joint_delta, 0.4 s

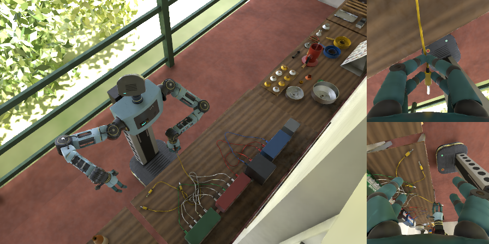R joints 62 118 -50 122 123 -90 -160, 296 -409 1137, 5 26 -96, -98 18 0, 89, tips 19 -52 131, 19 52 131, -19 52 131, -19 -52 131. L joints 56 26 -82 123 60 -99 152, 302 29 920, 0 0 -100, -50 -87 0, 0, tips 19 3 132, 19 -9 133, -19 -12 130, -19 12 131. Torso joints 758. Base. Camera 969 -466 2594, -39 36 -85, 72 69 -5

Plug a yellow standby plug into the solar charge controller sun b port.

R500500500500500500500501i500500499m500500500r500500500 Lt500477485i500534478m500529482r500470482 B489505500
